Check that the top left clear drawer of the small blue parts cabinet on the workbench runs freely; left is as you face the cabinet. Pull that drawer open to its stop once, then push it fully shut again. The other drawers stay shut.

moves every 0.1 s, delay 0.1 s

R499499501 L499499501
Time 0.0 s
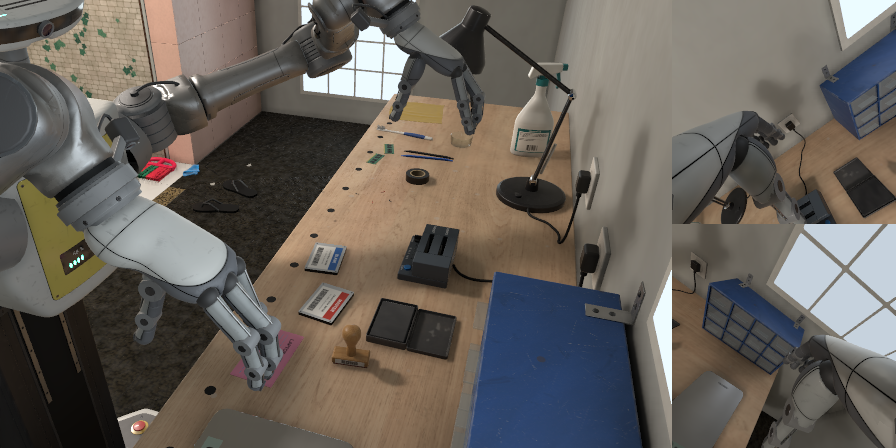C531 R467590347500600500595500469104t509490633i525612635m507613635r489613631e386584308 L535584467500600500405500531104t509510633i525388635m506387635r489387631e488577550

L498501498502502499500t501496501i500504501m500504500r500504500
L497505492504504499500t501493501i500507501m500507500r500507500
L494511482509509497500t501491500i500509500m500510500r500510500
L491518470514515495500t502490500i500510500m500510500r500510500
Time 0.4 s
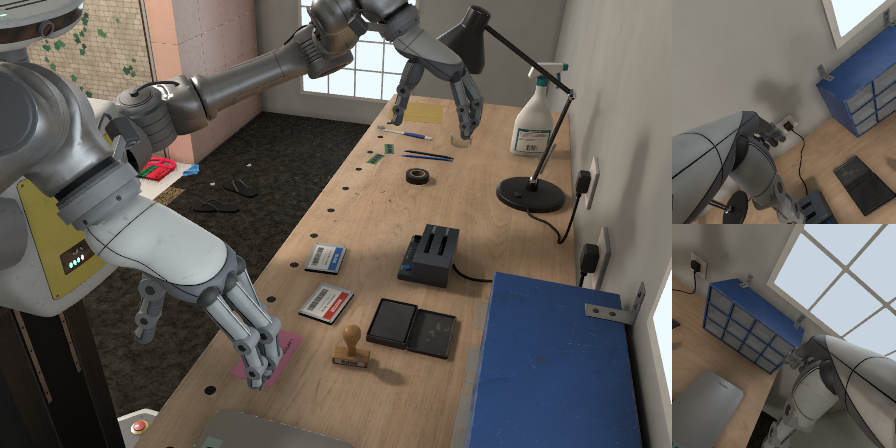C531 R467590348500600500595500469104t509490633i525612635m507613635r489613631e386584308 L534586463502600507407499537091t510503634i525396636m506395635r489394631e489577547

L489524461519521494500t502490500i500510500m500511500r500510500
L488527456522524492500t502490500i500510500m500511500r500510500
L488528455524526491500t502490500i500510500m500511500r500511500
R498499501 L488528457525526492500t502490500i500510500m500510500r500511500
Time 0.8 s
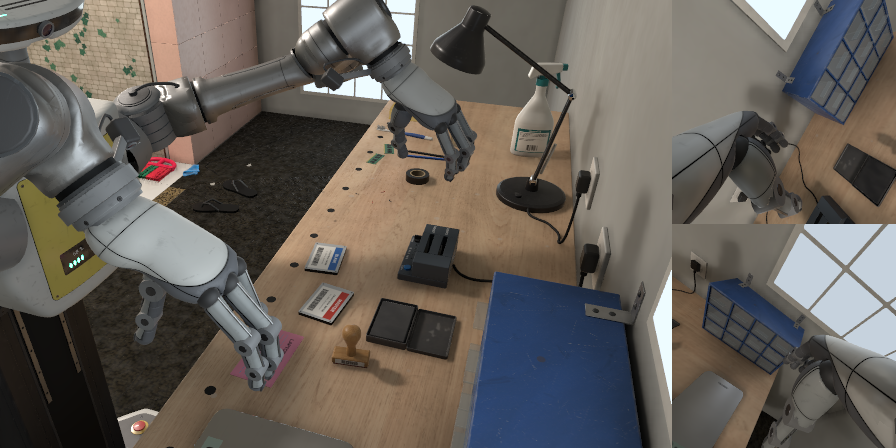C531 R468590347500600500595500469104t509490633i525612635m507613635r489613631e386584308 L530597446520592534424492565065t512490634i525409636m506409635r489408631e495578530

L489527460524526492500t502490500i500510500m500510500r500511500
L490526462524526492500t502490500i500510500m500511500r500511500e504501459
L491524465524526492500t501491500i500510499m500511500r500511500e501499461
L492523468524526492500t501491500m500505500r500505500
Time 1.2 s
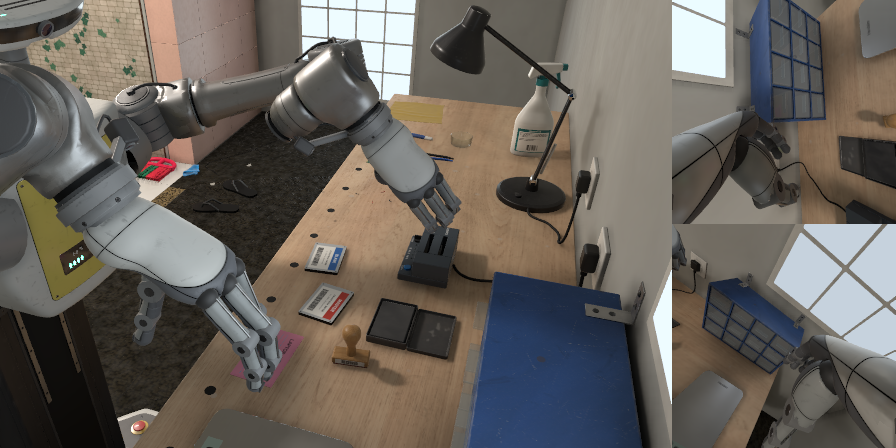C531 R467590347500600500595500469104t509490633i525612635m507613635r489613631e386584308 L528608430546572552451471582039t514478634i525422636m506423635r489422631e497577511

L494522471524527492500t500498500i500506500m500505500r500505500
L496521473524527492500t500497500
L497519475524527492500t500499500i500499500m500501500
L497518478524526492500t501489498i500504499m500503499
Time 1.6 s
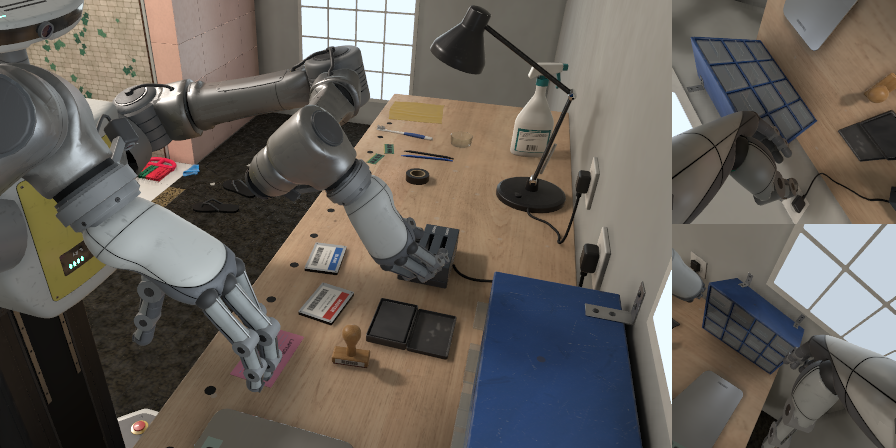C531 R467590347500600500595500469104t509490633i525612635m507613635r489613631e386584308 L527616418574545550479445581030t515473634i525427635m506427635r489427631e496578498

L499516481524526492500t500499500i500501500m500501500
L501514483524527492500t500498500i500502500m500501500
L503512486524527492500t499503501i500499500m500499500e497496489
L503512488524526492500e497495491
